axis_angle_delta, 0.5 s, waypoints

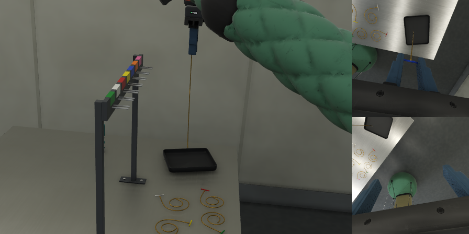R 820 -341 504, 0 0 -100, 0 -100 0, 110. L 951 -141 372, -1 0 -100, 58 -81 -1, 24. Camera 190 798 647, 61 -70 -37, -74 -67 5

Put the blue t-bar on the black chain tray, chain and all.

right position: 0.0 0.0 0.0; rotation: -0.57 -0.81 -0.14 0.1
left position: 1.3 -3.6 0.1; rotation: -0.17 -0.99 -0.02 0.4; gripper: 2.1
